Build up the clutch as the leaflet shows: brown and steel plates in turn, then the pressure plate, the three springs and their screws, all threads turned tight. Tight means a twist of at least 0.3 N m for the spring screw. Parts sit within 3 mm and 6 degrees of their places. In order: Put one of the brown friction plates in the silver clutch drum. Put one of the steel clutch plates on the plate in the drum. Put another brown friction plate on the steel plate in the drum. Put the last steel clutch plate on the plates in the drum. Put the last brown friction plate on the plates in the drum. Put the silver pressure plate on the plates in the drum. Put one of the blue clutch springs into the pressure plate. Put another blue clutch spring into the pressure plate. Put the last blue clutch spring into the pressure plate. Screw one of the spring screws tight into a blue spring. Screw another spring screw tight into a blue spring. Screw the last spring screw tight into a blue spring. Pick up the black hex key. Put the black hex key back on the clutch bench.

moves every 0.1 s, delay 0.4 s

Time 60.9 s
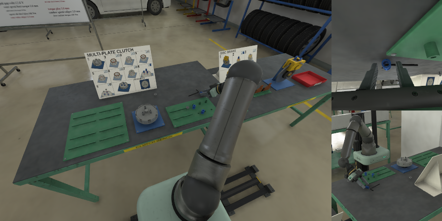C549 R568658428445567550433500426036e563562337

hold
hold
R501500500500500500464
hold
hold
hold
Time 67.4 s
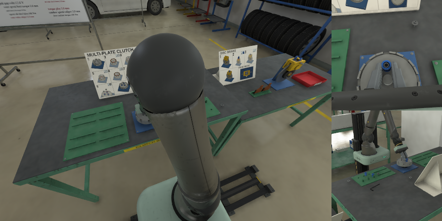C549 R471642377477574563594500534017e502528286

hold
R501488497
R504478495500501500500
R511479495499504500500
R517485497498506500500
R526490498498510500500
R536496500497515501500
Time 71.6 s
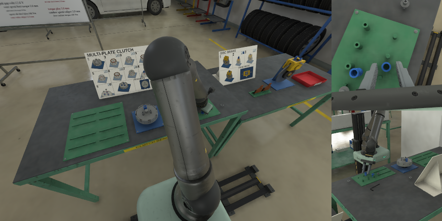C549 R560656382533589532570500429036e502538313

hold
hold
R500500500500500500463
hold
hold
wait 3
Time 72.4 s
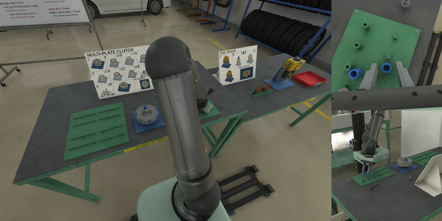C549 R560656382533589532570500429026e503538314

R500489500
R498477499
R489474498500498500500
R478477497500497500500
R465483494500496500500
R455488493500494500500
R452491492500493500500
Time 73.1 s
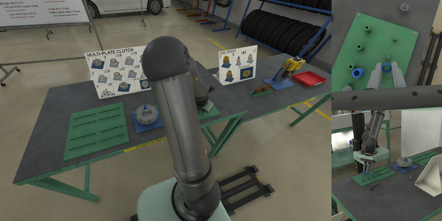C549 R560651382533589532570500429018e501537311

R452491492500493500500e475502469
R452491492500493500500e475504469
R451491492500493499500e479504469
R452491492500494500500
R451491492500494500500
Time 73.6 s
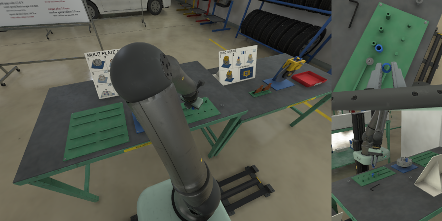C549 R540642379529589536577500436018e491534294

R451492492500493500500
R451491492500493500500
R452490492500493500500
R452491492499493500500
R453492492499494500500
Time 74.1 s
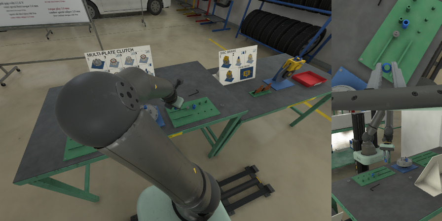C549 R513637374525588539584500446018e479536277

R455492493500494500500
R459492493500494500500
R465494494500495501500
R475501496500496501500
R484508497
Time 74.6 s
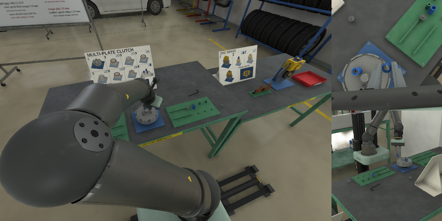C549 R487632369520589542590499457018e473540263

R492512500500499500500
R498513500
R501509500
hold
R500500500
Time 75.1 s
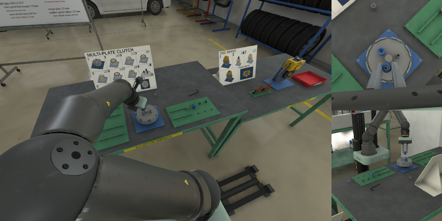C549 R470631366517589543594500465018e470543258

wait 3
R500501500
R501503500
R501505500
R500506500
R499510499
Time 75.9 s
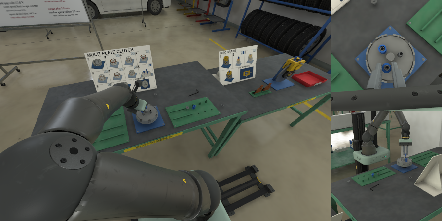C549 R469635366516589543594500465018e469544260

R500514499
R500512500
R500507500
R500503500
hold
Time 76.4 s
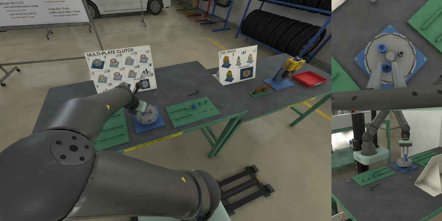C549 R469638366517589543594500465018e468544261

hold
hold
hold
R500500500500500500511
hold
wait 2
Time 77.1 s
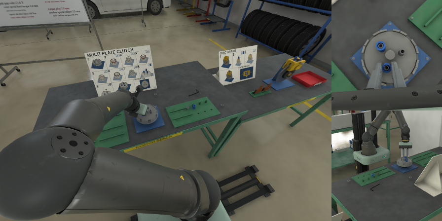C549 R470642366517589543594500465018e467545262

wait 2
R499488498e501500492
R501477497
R511477499
R525484504500501500500
R537492508
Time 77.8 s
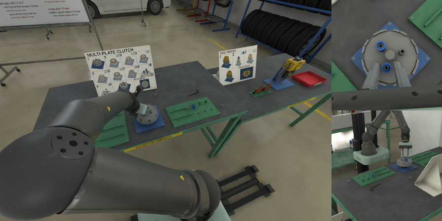C549 R470641366517589543594500465029e467545262

R546498511500501500500
R550501513
R551501512500501499500
R551501512
R550501512500502500500
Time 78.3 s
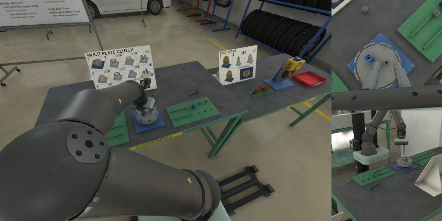C549 R482632368517589543593500464029e474540261

R551501512
R550500512501501500500
R549501512
R549501511500501500500
R545500511
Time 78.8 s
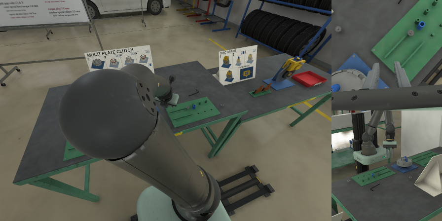C549 R510633375518589543593500462029e487532274

R539501510500501499500
R530506510
R520512510501501500500
R512515509
R505515507
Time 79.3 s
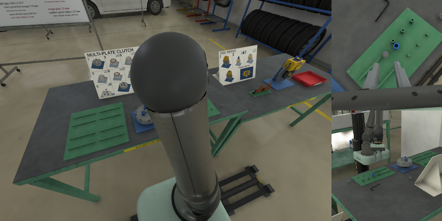C549 R536634381518589543592500461029e503528286

R501509504
R500503501
hold
R500500500
hold
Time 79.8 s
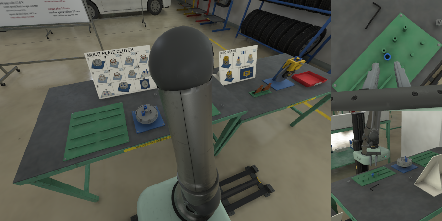C549 R544640386519588543592500460029e508529297

hold
hold
R499499500
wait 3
R502509502499500500507
R504517505
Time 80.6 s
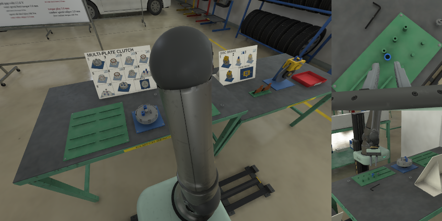C549 R544640386519588543592500460029e508529297

R506521508
R505521507
R505520507
R504517507
R503513506
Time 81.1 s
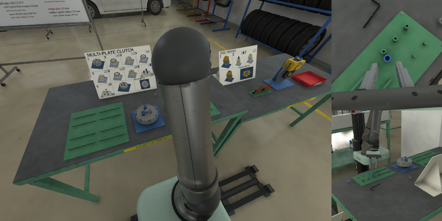C549 R545645388519588543592500460036e508530301

R501510505
R501507503
R501505502
hold
R500501500
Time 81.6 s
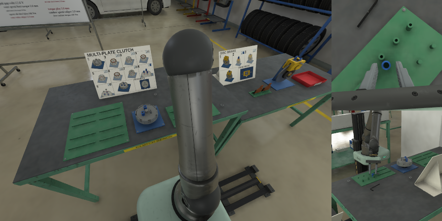C549 R548655392519588543592500460036e513534311

hold
hold
R500500500500500500464
hold
hold
hold
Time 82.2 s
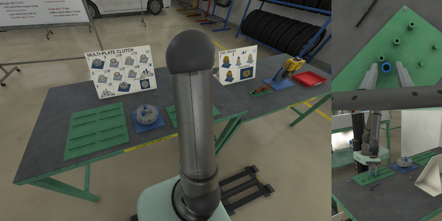C549 R548657392519588543592500460036e514535314

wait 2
R500488500
R498477500500499500500
R489474497500494500500
R479476494500487500500
R466481490500479500500
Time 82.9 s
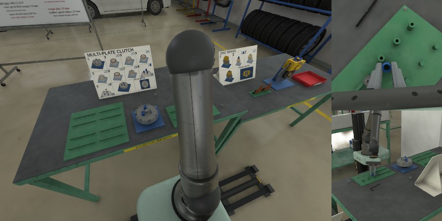C549 R548657392519588543592500460018e514535314

R455486487500473500500
R452487486500471500500
R451487486500471500500
R451488485500471500500
R451487485500470500500
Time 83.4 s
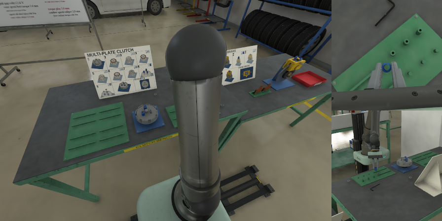C549 R539644390510588546598500478018e515529301

R452487484500470501500
R452488484499471501500
R453488484499471500500
R455488485500472500500
R460489486500475501500
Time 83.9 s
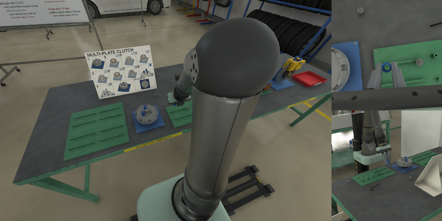C549 R512637381485588545594499534018e523525288

R466492487500479501500
R475499491500485500500
R485507494499491500500
R493512498
R498513500500499500500
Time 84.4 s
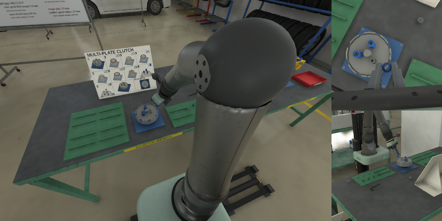C549 R487631373465588530564499577018e523524285

R500509500
hold
hold
hold
R500502500e496501500
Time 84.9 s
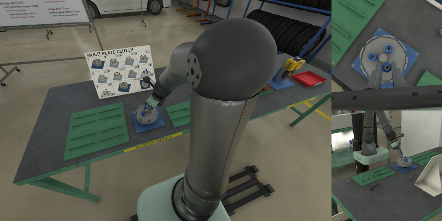C549 R479634370460589524551500586018e521525288

R500503500
R500505500
R501506501
R500511500
R500514500
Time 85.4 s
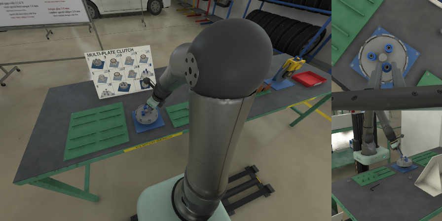C549 R479635370460589524551500586018e520525289

R500512500
R500507500
R500503500
hold
hold
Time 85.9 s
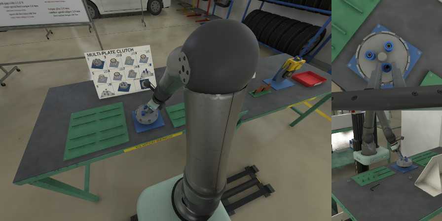C549 R479640370460589524551500586018e519526292

R500500500500500500511
hold
hold
hold
hold
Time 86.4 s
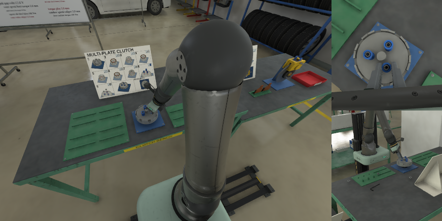C549 R479642370460589524551500586018e518526293

hold
R502489499
R503478500500498500500
R503477507501490498500
R502484518502481494500
R501493530504470491500
R500501539505461489500
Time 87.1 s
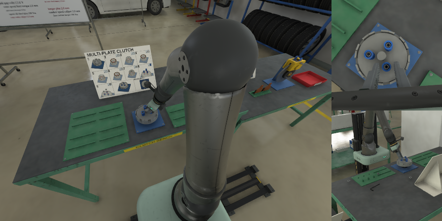C549 R480639370460589524550500586029e519526292

R500505544505457488500
R501505544505457488500
R501504543505457488500
R501504544505457488500e485528541
R502504545506458488500
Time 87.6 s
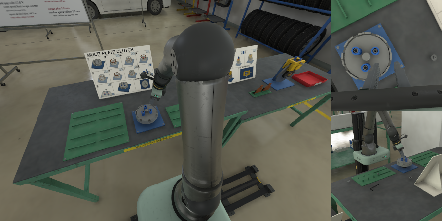C549 R481634384465593509499490599029e516529301

R501504543506460488500
R502504540505464489500
R501504535504468491500
R501509525503477494500
R500514514502487497500
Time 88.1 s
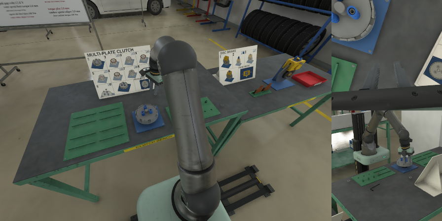C549 R481636409486599497424491565029e509544325

R500516506502494499500
R500516502
R500510500
hold
hold
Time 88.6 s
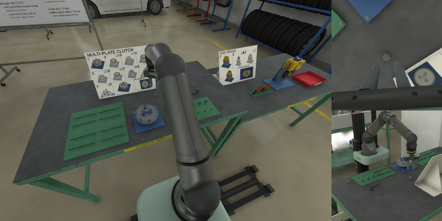C549 R482641422500600499403500525029e505558338

R501508501500500500490
R502517502
R502520502
R501518501
R501515500
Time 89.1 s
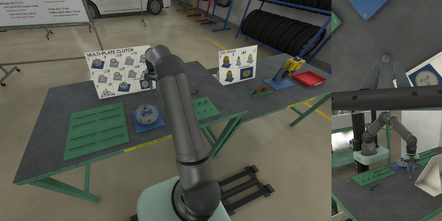C549 R482645423500600500403499524027e505559339

R500512500
R500508500
R500506500
hold
hold
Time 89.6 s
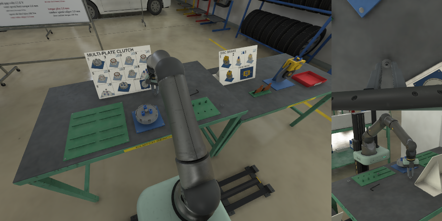C549 R483655423500600500403500524019e505562342

hold
R499500500500501499481
hold
R500500500500500500500
hold
hold
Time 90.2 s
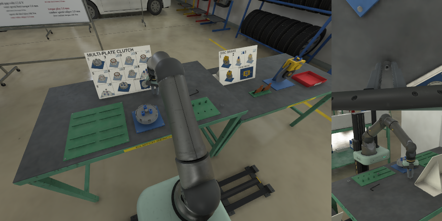C549 R483657423500600500403500525019e505563343

hold
R500489500e497497497
R499477498
R497471488500498500500
R495472477499496500500
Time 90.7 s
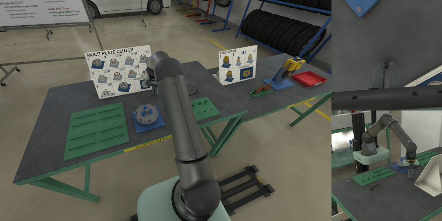C549 R483656423500600500403500525008e504563343

R491475466499495500500
R489479458500494500500
R489481454500493500500
R489481454499493500500
R488481455499494500500
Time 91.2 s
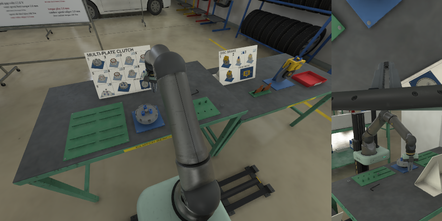C549 R481644416500600500402500521008e504555336

R489481456500494500500
R490484460500494500500
R491487466499495500500
R494495475499497500500
R496503484499498500500
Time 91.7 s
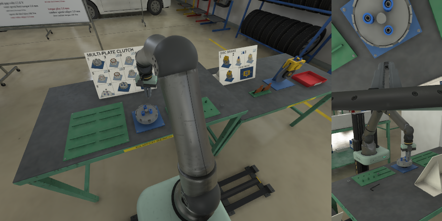C549 R475633391500600500400500509008e507539317

R497510492
R499513498
R500509500
hold
hold
